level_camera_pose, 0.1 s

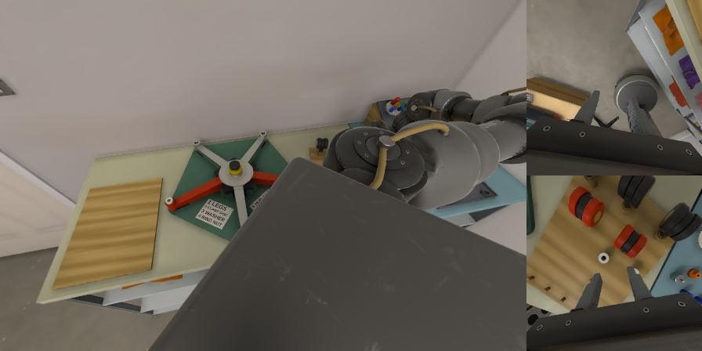R 421 600 536, -15 98 14, 70 0 72, 45. L -461 507 -147, 0 100 0, 64 0 77, 51. Base. Head -57 52. Camera 710, 0 79 62, 100 0 0
R605650384485598514570500572045 L385627213500600500564500577051 B500500500 E500500

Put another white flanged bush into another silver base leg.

R616657386487598516577500564045
